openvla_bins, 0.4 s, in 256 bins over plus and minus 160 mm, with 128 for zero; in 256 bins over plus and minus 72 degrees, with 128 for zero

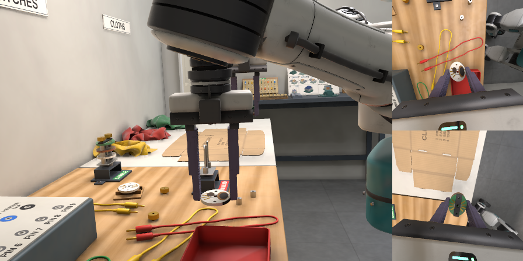R 151 -56 1132, 6 98 17, 98 -3 -19, 49. L 32 102 626, 5 98 17, 99 -4 -10, 49. Base. Camera 294, -6 -98 -17

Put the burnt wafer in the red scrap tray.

128 128 128 128 128 128 91 131 155 66 128 126 127 90 128 128 128
